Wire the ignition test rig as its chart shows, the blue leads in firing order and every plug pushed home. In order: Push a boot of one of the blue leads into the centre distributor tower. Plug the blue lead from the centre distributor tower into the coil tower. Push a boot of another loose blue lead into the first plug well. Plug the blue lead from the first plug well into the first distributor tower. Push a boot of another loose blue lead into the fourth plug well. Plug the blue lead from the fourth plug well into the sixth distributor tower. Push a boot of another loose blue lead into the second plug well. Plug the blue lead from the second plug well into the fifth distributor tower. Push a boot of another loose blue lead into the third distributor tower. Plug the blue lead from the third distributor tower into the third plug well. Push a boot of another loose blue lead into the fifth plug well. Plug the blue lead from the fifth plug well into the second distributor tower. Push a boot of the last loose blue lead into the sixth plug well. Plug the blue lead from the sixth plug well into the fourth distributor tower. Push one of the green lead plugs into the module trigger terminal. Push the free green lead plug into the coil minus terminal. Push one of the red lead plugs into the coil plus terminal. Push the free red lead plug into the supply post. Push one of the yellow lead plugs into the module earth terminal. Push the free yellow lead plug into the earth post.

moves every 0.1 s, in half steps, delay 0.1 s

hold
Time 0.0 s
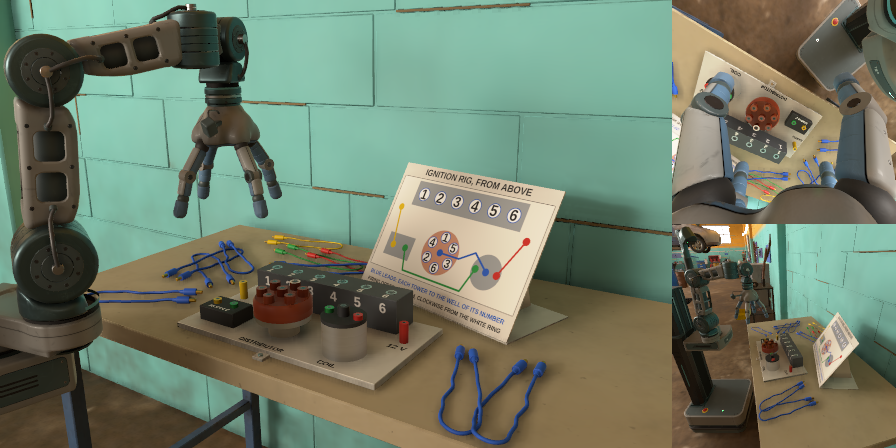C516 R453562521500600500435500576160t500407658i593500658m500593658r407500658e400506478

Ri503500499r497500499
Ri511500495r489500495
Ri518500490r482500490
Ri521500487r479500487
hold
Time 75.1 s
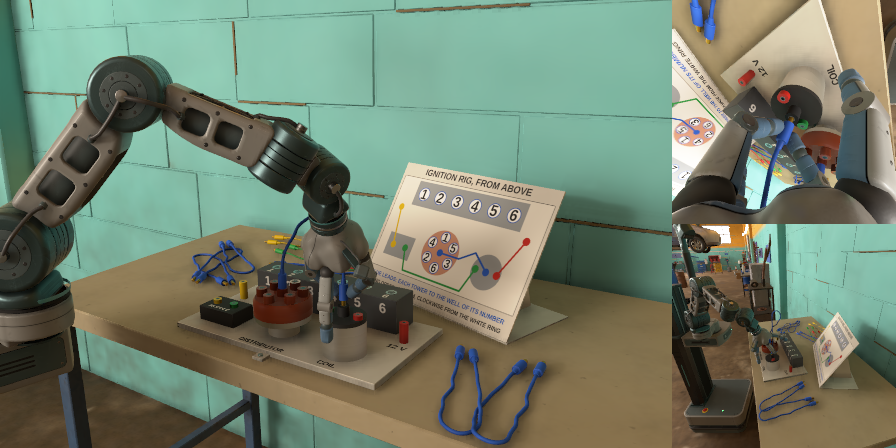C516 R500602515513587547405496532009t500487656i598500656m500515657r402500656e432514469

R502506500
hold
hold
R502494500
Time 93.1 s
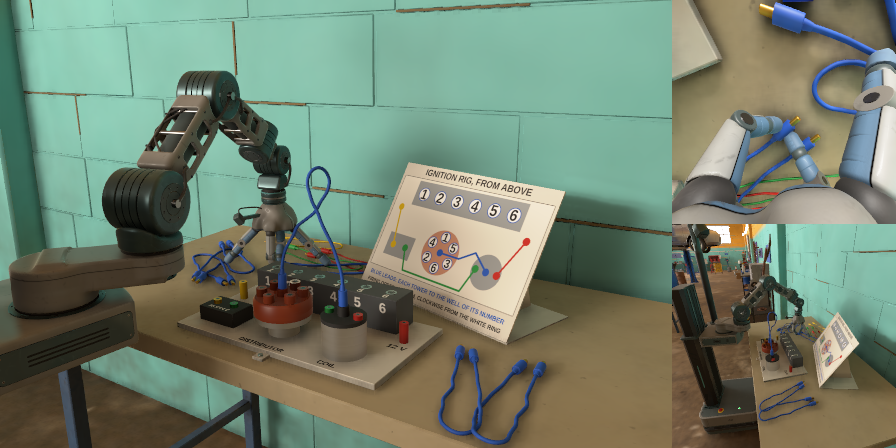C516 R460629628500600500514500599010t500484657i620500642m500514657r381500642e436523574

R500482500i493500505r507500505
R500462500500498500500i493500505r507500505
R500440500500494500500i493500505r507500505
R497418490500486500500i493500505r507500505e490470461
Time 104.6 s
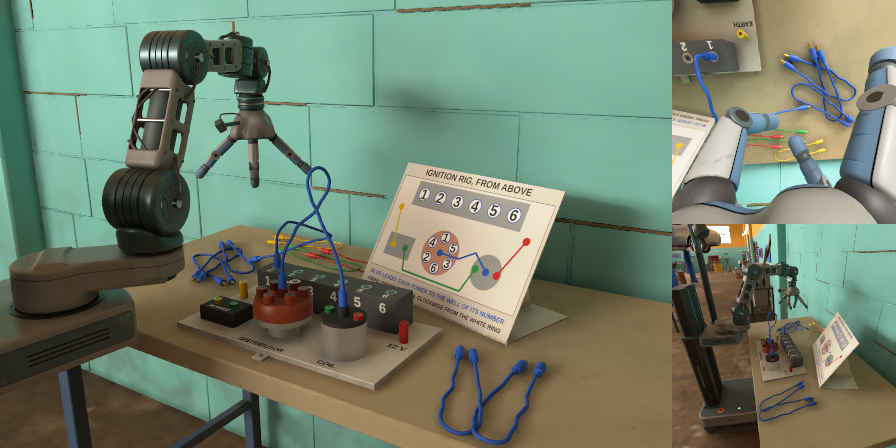C516 R449576629499600501503499600025t500478657i624500638m500522657r376500638e426507562

R493540566498550498500
R496528542500530498500
R500514518502514500500
hold
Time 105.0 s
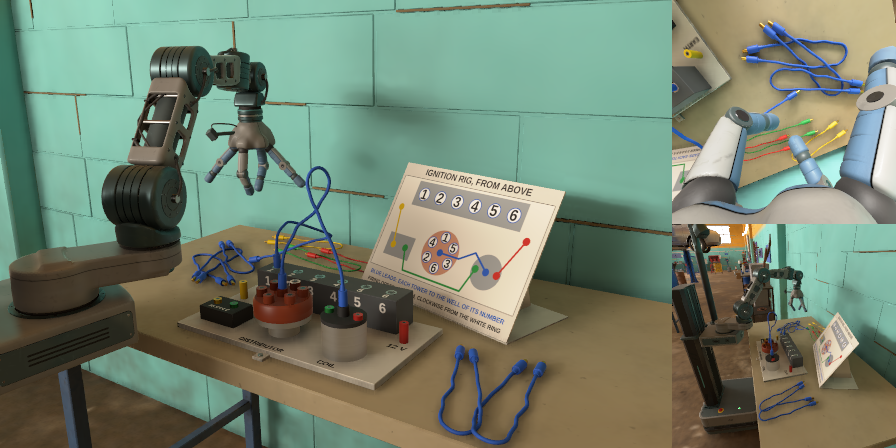C516 R447583641500600499536501593025t500478657i624500638m500522657r376500638e425512573

hold
hold
hold
hold
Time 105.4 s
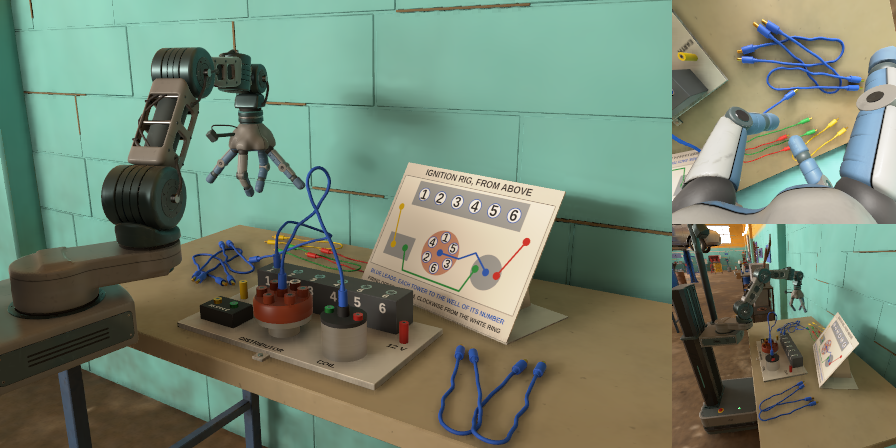C516 R447584641500600500536500593025t500478657i624500638m500522657r376500638e425512573

hold
hold
R502500500
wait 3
R500514500500504498500
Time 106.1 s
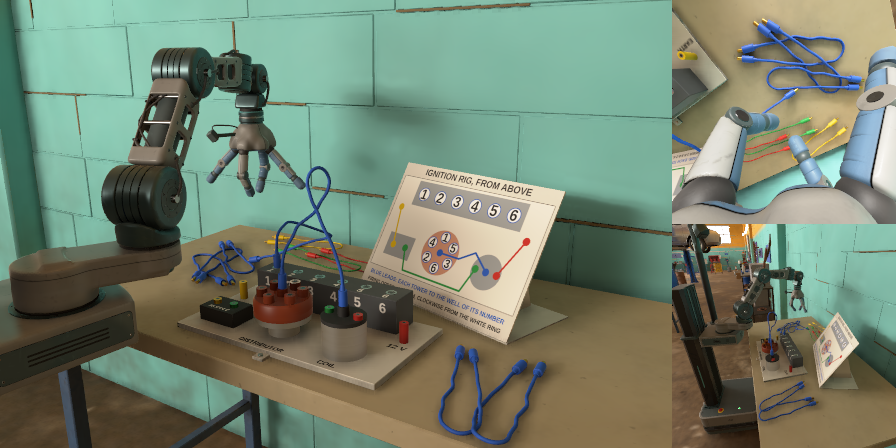C516 R447584641500600500536500593025t500478657i624500638m500522657r376500638e425512573

R502534500500510498500
R502562498500518500500
R504584498502524500500
R504596500502526500500
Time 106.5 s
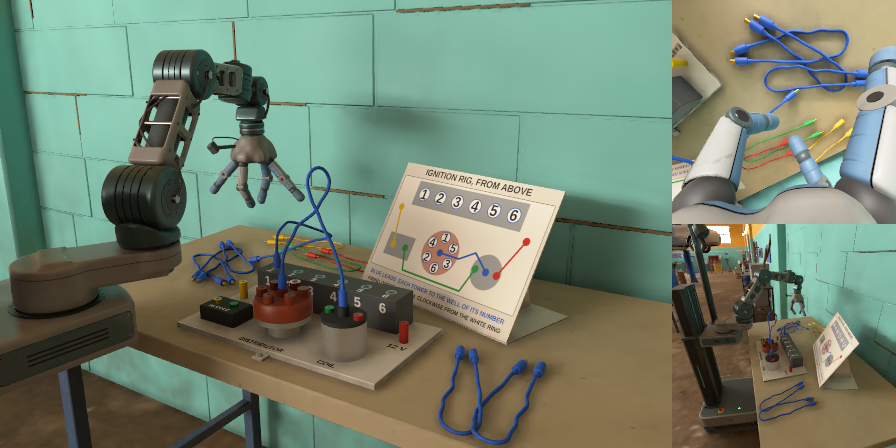C516 R448596641500600500547500588025t500478657i624500638m500522657r376500638e426514574

R502592500500526500500
R502572500500520500500
R502546500502514500500
R502522498
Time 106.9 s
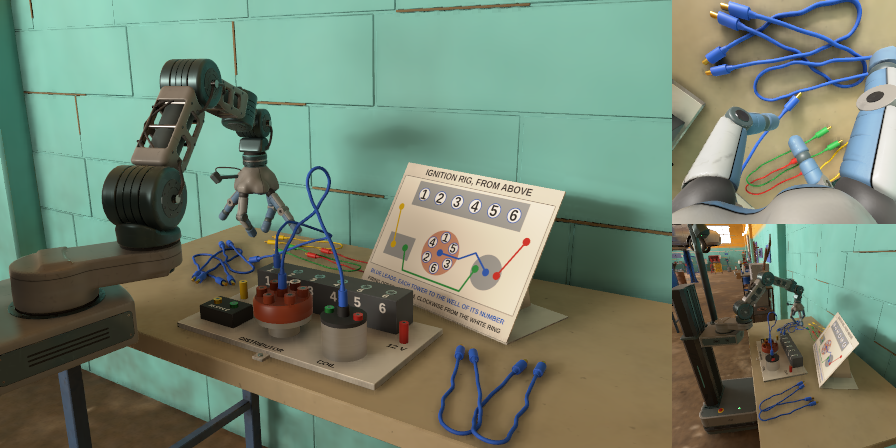C516 R448611641500600500560500580025t500478657i624500638m500522657r376500638e428518578

hold
hold
hold
hold
R497512508500490500500
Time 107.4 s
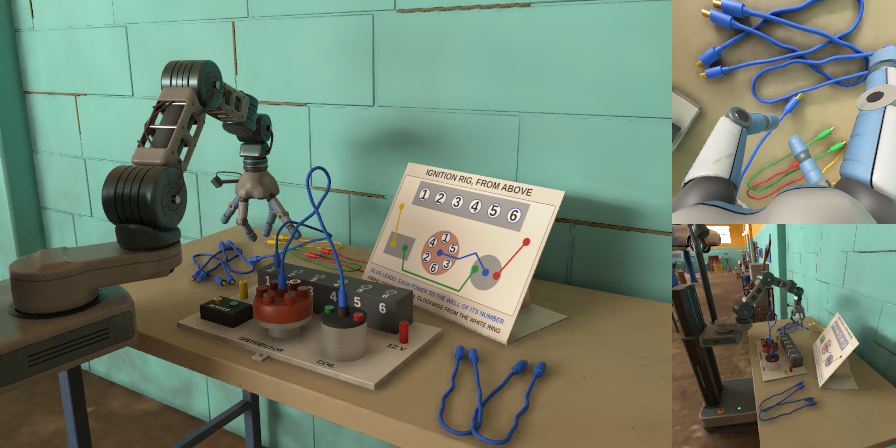C516 R448612641500600501560500580025t500478657i624500638m500522657r376500638e428518578

R492526515500476500500
R490542523498462500500
R487550527498454498500e497538530
R492548521500466498500
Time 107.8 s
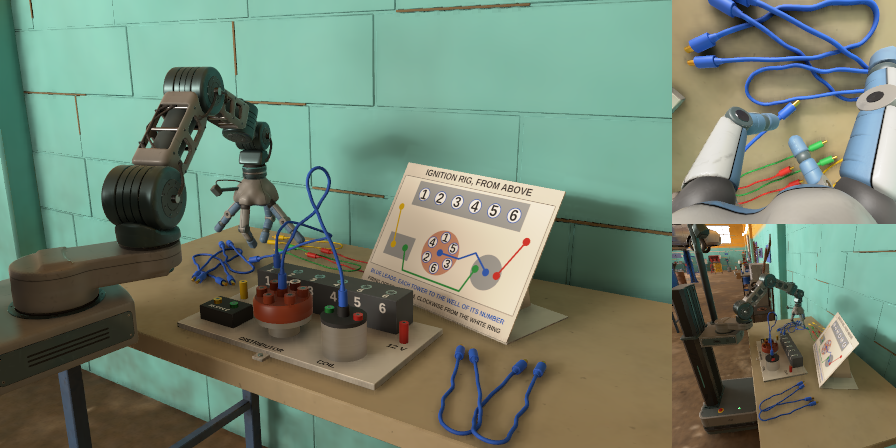C516 R446620646500600499539500592025t500478657i624500638m500522657r376500638e428524584

R497536510502484500500
R498524502
R496520496
R497514494500500500500
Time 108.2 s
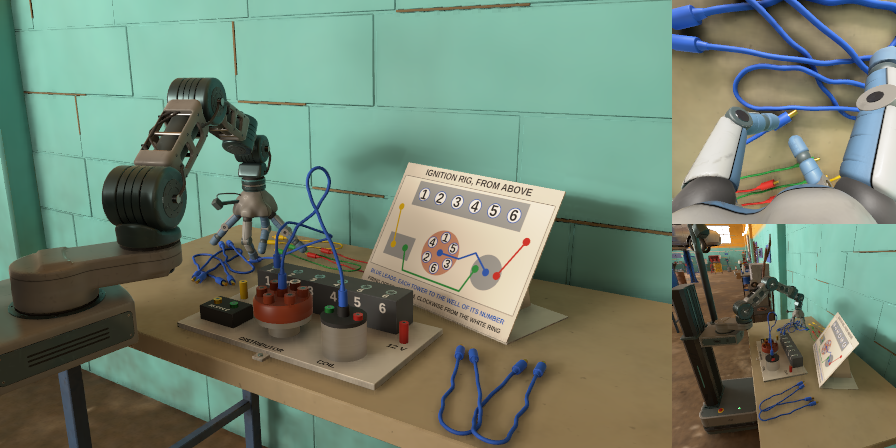C516 R446627647500600500532500595025t500478657i624500638m500522657r376500638e428527586

R497512494
R497510494
R497510494
R497508494
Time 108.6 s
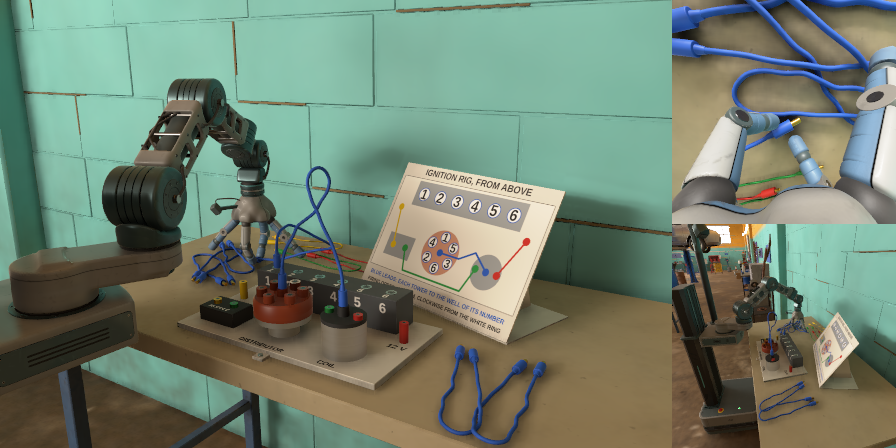C516 R445629645500600500532500595024t500479657i624500638m500522657r376500638e428527586

R495506491
Rt500498501
Rt500496502
hold
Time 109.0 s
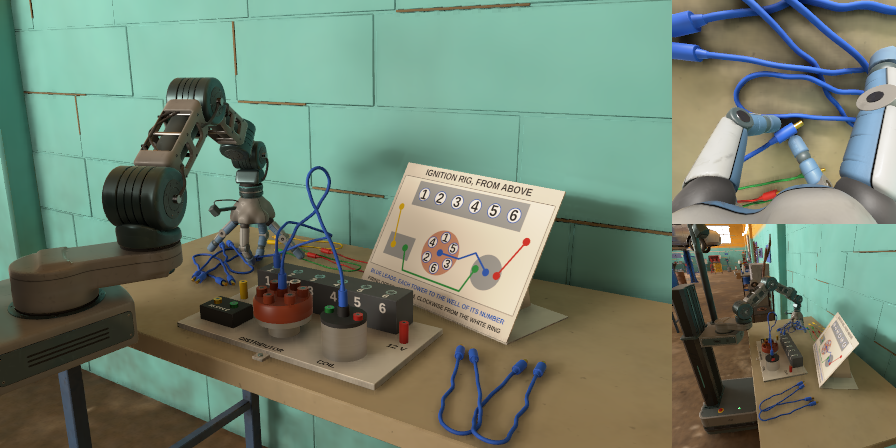C516 R444629645500600500532500595022t500481656i624500638m500522657r376500638e428527585

Rt500495503
Rt500494503
Rt500494503
Rt500493503
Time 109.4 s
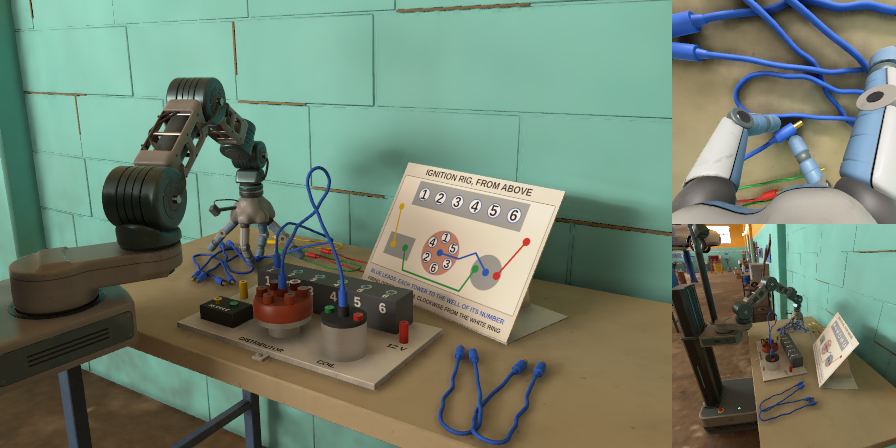C516 R444629645500600500532500595023t500481657i624500638m500522657r376500638e428527585

hold
Rt500493503
Rt500493503
Rt500492503
Rt500500502m500496500
Rt500503501
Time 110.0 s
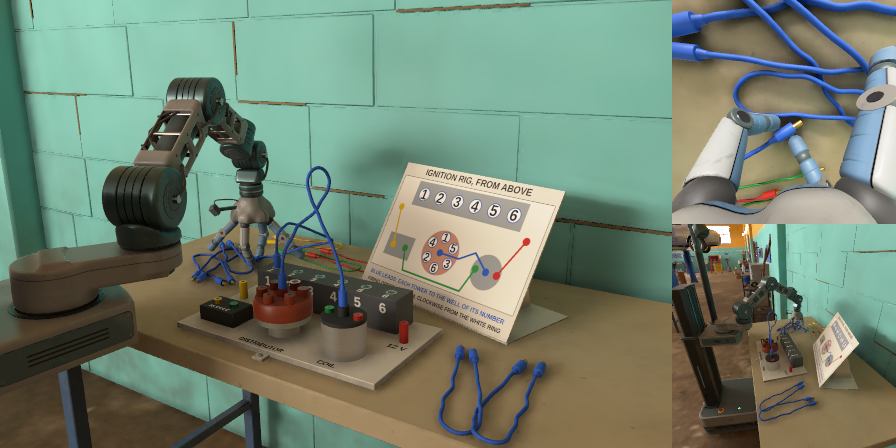C516 R444629645500600500532500595024t500479657i624500638m500522657r376500638e428527585

Rt500504500
Rt500505500m500496500
Rt500501500m500496500
Rm500498500
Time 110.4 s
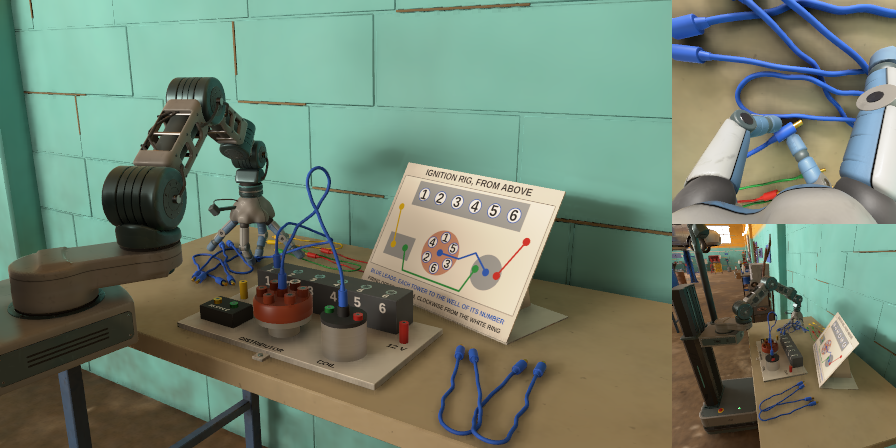C516 R444629644500600500532500595016t500483658i624500638m500518657r376500638e428526585

Rt500504498i499500501m500495498
Rt500508497i496500504m500490495r503500503
Rt500511495i493500506m500486492r507500506
R502496500m500486493r507500506
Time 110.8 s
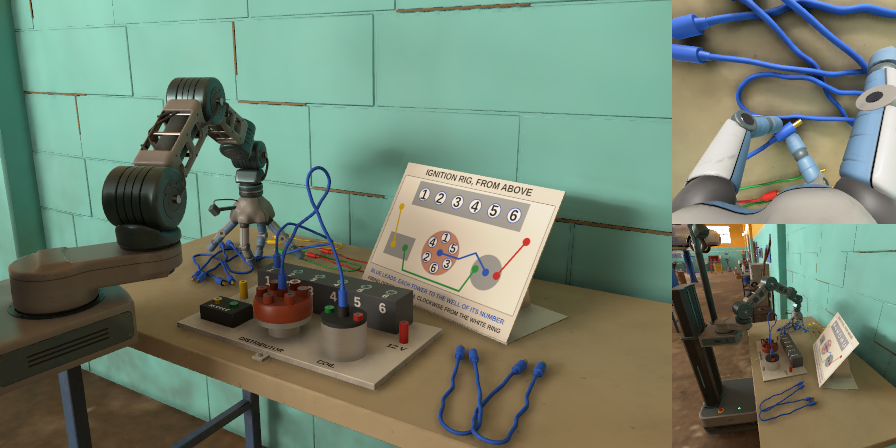C516 R444629644500600500532500595013t500485657i622500640m500517657r377500639e428527585

R500482500i493500505r507500506
R500456500500496500500i493500505r507500505
R500432498500492500500i493500505r507500505
R500410484500482500500i493500505r507500505
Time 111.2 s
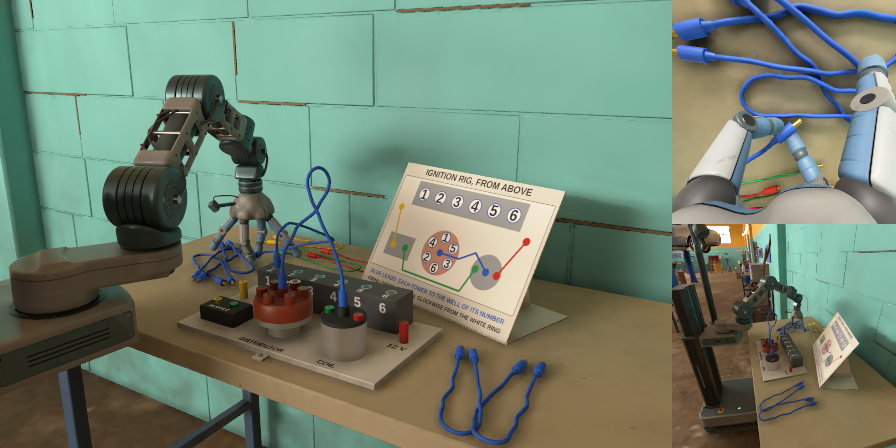C516 R444623644500600500530500595011t500486656i614500646m500517657r386500646e427523582

R500402462500470500500i493500505r507500505
R500428424500456500500i493500504r507500505
R500466389500446498500i493500504r504500502
R499492371500442498500i494500503r500500499
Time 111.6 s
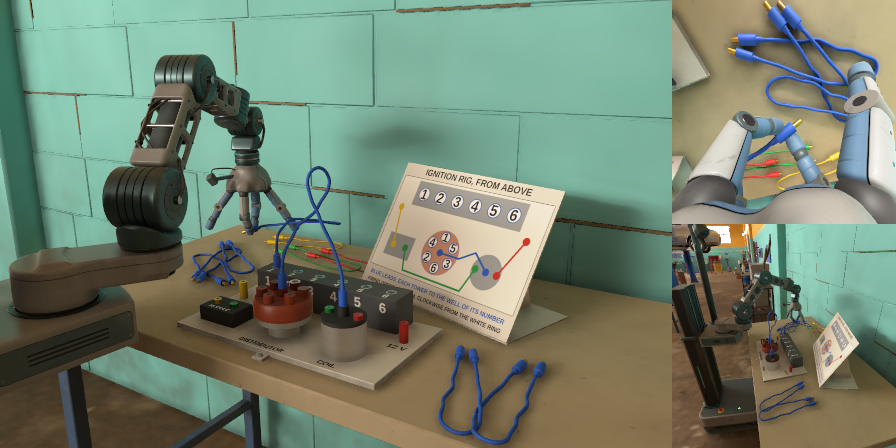C516 R444606633501600501505499600011t500486656i606500652m500517657r394500652e426511565

R498498367498440500500i494500503r497500498
R498500367498440500500
R500500367498440500500i496500502r500500499
R500500367498440500500
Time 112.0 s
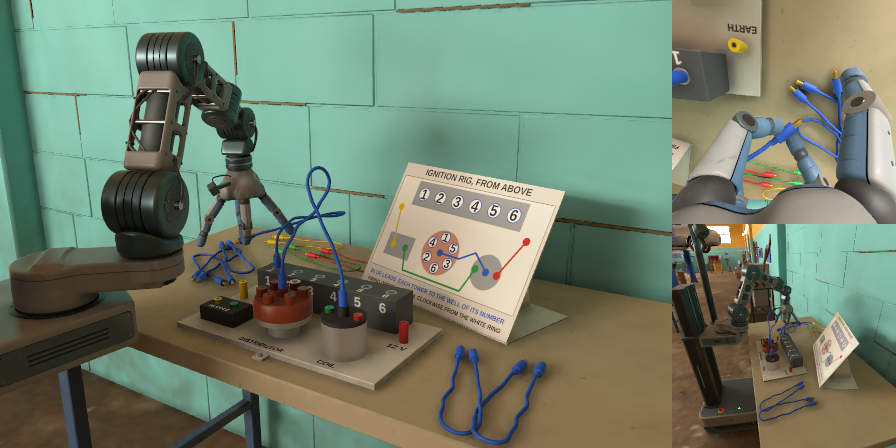C516 R444606605502600502461499592011t500486656i599500655m500517657r392500651e425503541

R499502373498442500500r502500501
R497518393498452498500r507500504
R498536419498464498500
R501544456498480500500
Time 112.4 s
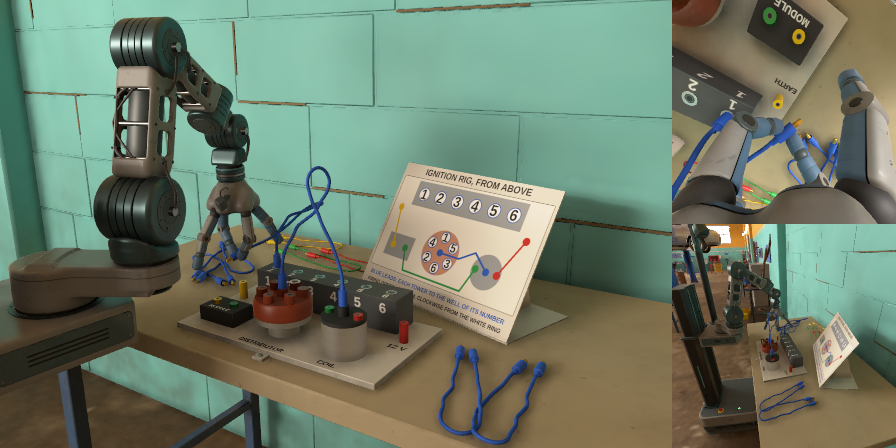C516 R444608580503600503429500571011t500486656i598500656m500517657r396500653e422499524

R502538484
R500524498498500500500
hold
hold
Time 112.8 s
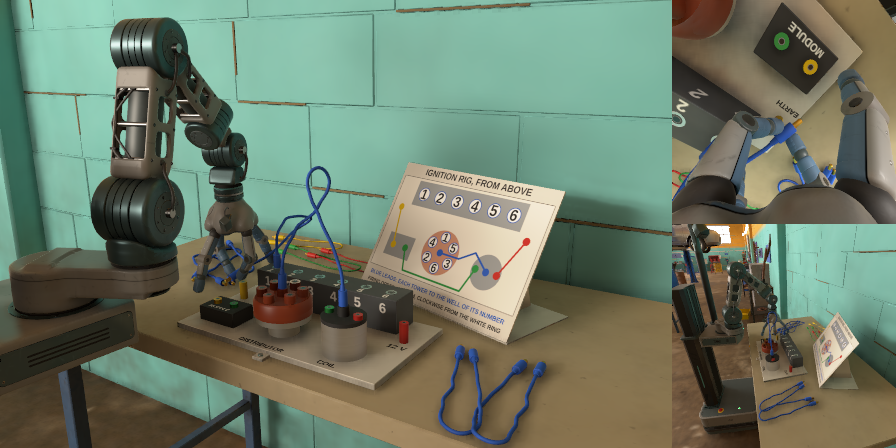C516 R444615577503600502425500566011t500486656i598500656m500517657r399500655e423500526

hold
hold
R502506498t500509495i501500500m500483491
R502514496t500515491i502500499m500475484
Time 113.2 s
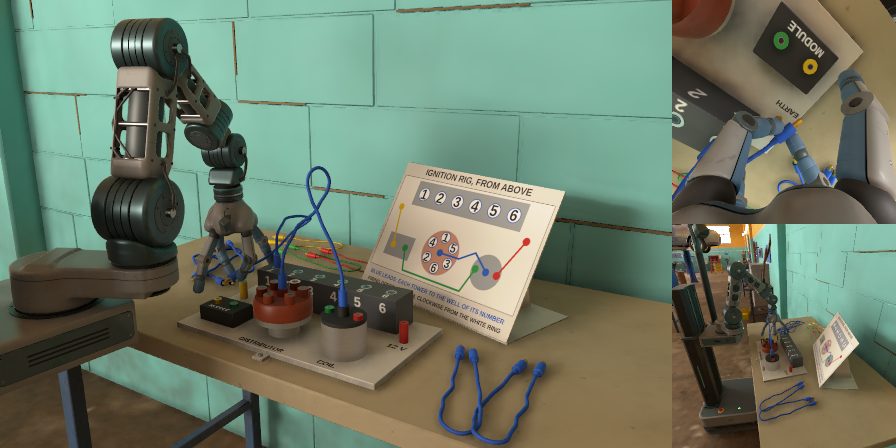C516 R444615576503600502425500566011t500487656i598500656m500517657r399500655e424500527

R499516494t500517490i501500499m500472482
R495512493502500500500i499500500r501500500
R495512493m500472482
R496512498r502500501
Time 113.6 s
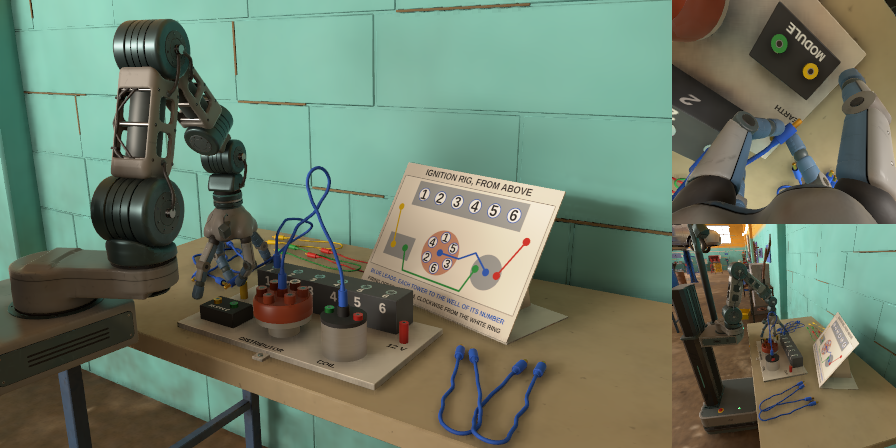C516 R443619575503600503425500566010t500488655i598500655m500516657r400500655e424501527

Rr503500501
hold
hold
hold
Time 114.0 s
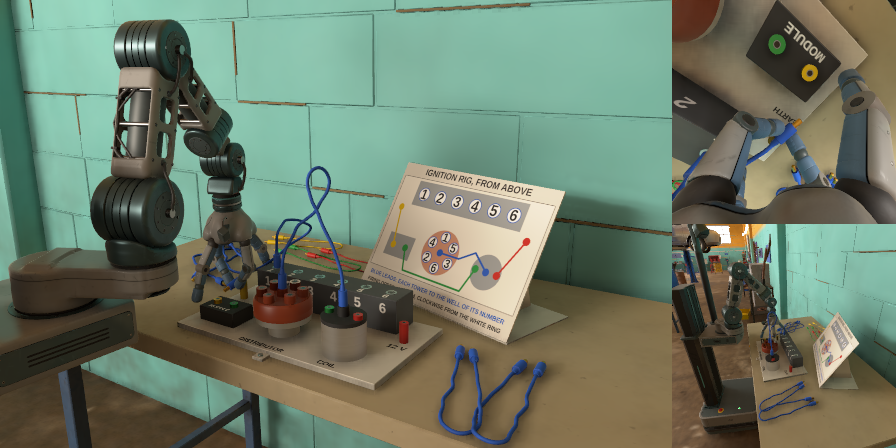C516 R443619575503600503425500566010t500488655i598500655m500516657r402500655e424501528

hold
R500506496
R498514496
R500518498498500500500
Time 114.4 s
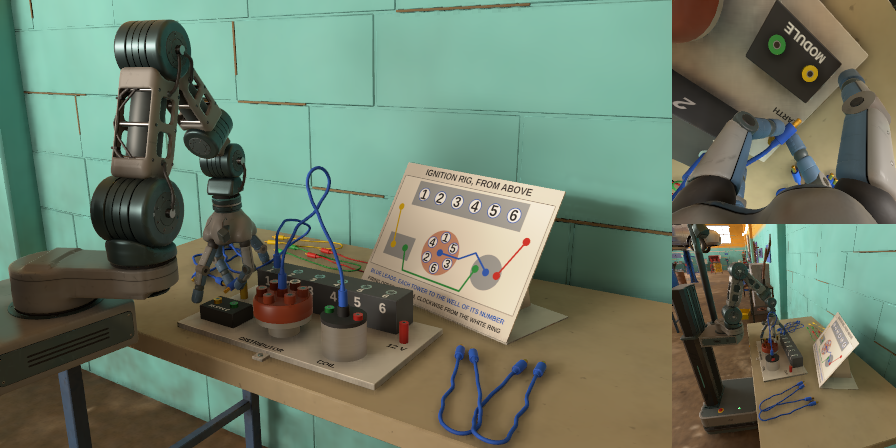C516 R443621575503600503425500566010t500488655i598500655m500517657r403500656e424501528

R502516502e505510509
R504510504
hold
hold
